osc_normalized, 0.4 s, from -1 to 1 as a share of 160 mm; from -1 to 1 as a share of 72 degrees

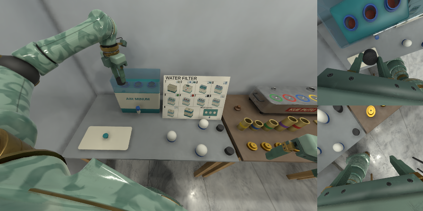R 385 -318 270, 0 0 -100, 0 -100 0, 110. L 472 390 340, 1 -1 -100, -23 -97 1, 41. Base. Head 24 48. Camera 136 32 638, 61 27 -74, 41 -91 0

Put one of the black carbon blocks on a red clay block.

[0.000, 0.000, 0.000, 0.000, 0.000, 0.000, -1.00, 0.448, 0.358, -0.055, 0.000, 0.000, 0.000, 0.44, 0.000, 0.000, 0.000, 0.000, 0.000]
